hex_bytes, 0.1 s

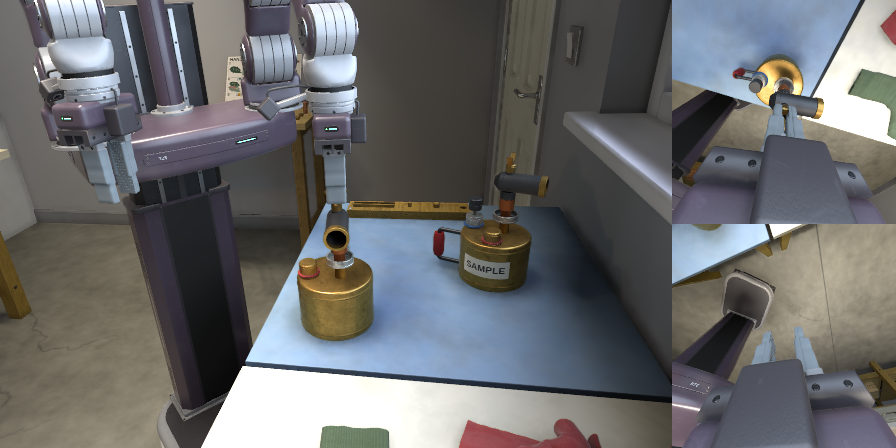R -313 212 608, 0 100 -1, -32 -1 -95, 30. L -13 251 651, 0 100 -1, -2 -1 -100, 7. Base. Camera 486, -2 42 91, 100 5 0

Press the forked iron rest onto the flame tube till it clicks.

800800800800800800AF280280180D800800800FFF800800800
